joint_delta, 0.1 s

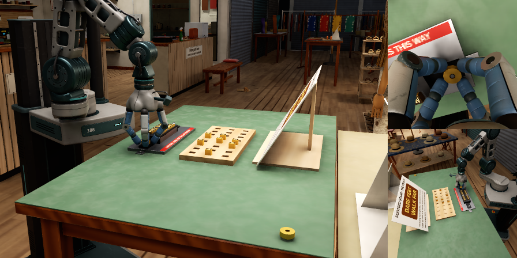R joints 36 -67 1 139 0 41 162, 410 33 35, 0 0 -100, -65 -76 0, 28, tips 0 -24 157, 23 0 158, 0 24 157, -23 0 158. Torso joints 578. Base. Camera 1358 -717 400, -68 69 -27, 71 70 0

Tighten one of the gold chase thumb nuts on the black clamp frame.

R501499500499500501490501t500500500i502500500m500500500r498500500 B500500500
